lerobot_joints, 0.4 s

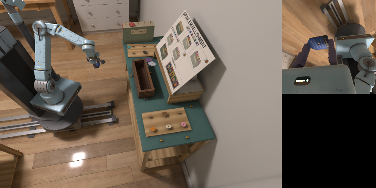R joints -102 37 -92 113 -117 -84 16, 375 247 746, 5 0 -100, 9 -100 0, 53. Torso joints 163. Base. Camera 947 -478 1670, -14 54 -83, 95 31 4
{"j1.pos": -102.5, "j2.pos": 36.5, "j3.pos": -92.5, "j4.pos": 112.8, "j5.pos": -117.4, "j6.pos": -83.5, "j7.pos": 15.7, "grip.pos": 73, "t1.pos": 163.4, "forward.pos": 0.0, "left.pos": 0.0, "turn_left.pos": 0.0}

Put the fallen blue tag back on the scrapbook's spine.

{"j1.pos": -102.2, "j2.pos": 36.9, "j3.pos": -92.1, "j4.pos": 113.4, "j5.pos": -117.1, "j6.pos": -82.7, "j7.pos": 14.9, "grip.pos": 67, "t1.pos": 206.4, "forward.pos": 0.1, "left.pos": 0.0, "turn_left.pos": 0.0}
